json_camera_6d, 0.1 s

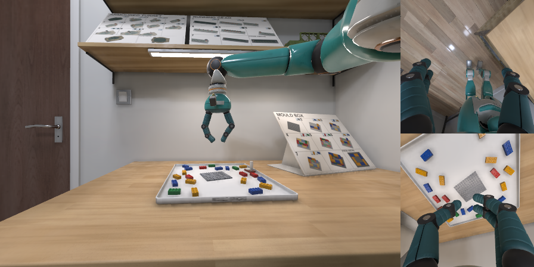R 61 15 468, 1 100 7, -97 0 26, 21, tips 0 -19 145, 12 18 147, -12 18 147. L -377 -58 59, 0 100 0, 70 0 72, 126, tips 0 75 145, 12 -74 147, -12 -74 147. Base. Head -46 0. Camera 161, 0 -100 0
{"right": {"position": [0.061, 0.015, 0.468], "rotation": [-0.262, 0.075, -0.962, -0.965, -0.005, 0.262], "gripper": 0.021, "thumb": [0.000, -0.019, 0.145], "index": [0.012, 0.018, 0.147], "middle": [-0.012, 0.018, 0.147]}, "left": {"position": [-0.377, -0.058, 0.059], "rotation": [-0.718, 0.001, 0.696, 0.696, 0.001, 0.718], "gripper": 0.126, "thumb": [0.000, 0.075, 0.145], "index": [0.012, -0.074, 0.147], "middle": [-0.012, -0.074, 0.147]}, "base": [0.000, 0.000, 0.000], "head": [-0.800, -0.001]}

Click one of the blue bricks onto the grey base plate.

{"right": {"position": [0.069, 0.056, 0.516], "rotation": [-0.576, 0.042, -0.817, -0.817, -0.004, 0.576], "gripper": 0.021, "thumb": [0.000, -0.019, 0.146], "index": [0.012, 0.019, 0.147], "middle": [-0.012, 0.019, 0.147]}, "left": {"position": [-0.377, -0.058, 0.060], "rotation": [-0.718, 0.001, 0.696, 0.696, 0.000, 0.718], "gripper": 0.126, "thumb": [0.000, 0.075, 0.145], "index": [0.012, -0.074, 0.147], "middle": [-0.012, -0.074, 0.147]}, "base": [0.000, 0.000, 0.000], "head": [-0.798, -0.001]}
